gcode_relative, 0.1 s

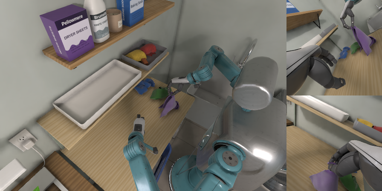R 427 -41 1093, 8 34 -94, 99 3 10, 0, tips 17 43 122, 21 58 124, 5 56 124. L 458 246 1068, 23 -35 -91, -48 77 -42, 51, tips 15 -14 124, 21 -79 126, 4 -80 125. Base. Camera 229 590 1787, 36 -56 -75, -82 -57 3

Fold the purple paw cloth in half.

T1 G91 G1 X2.2 Y3.9 Z12.8 A1.1 B-0.8 C0.5 S0.0
